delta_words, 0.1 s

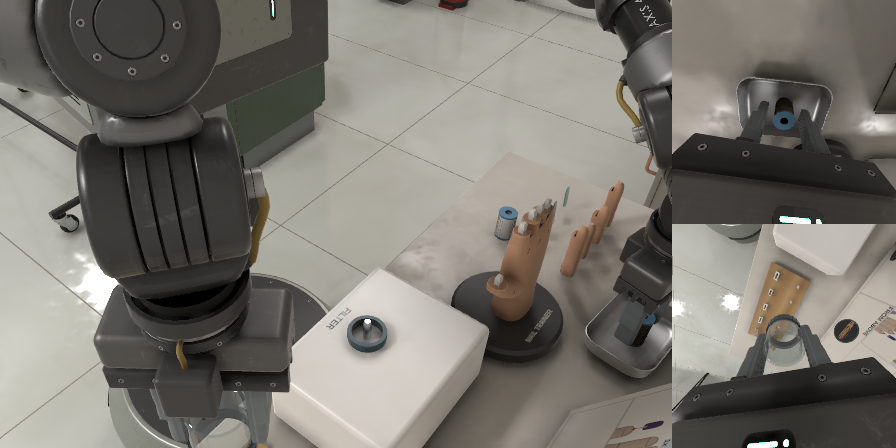R -85 405 243, -1 100 0, 100 1 -3, 46. L 355 582 477, 0 100 0, -80 0 -60, 42. Camera 1375, 0 66 75, 100 1 0

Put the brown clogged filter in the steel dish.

R right 0 close 10 L up 7
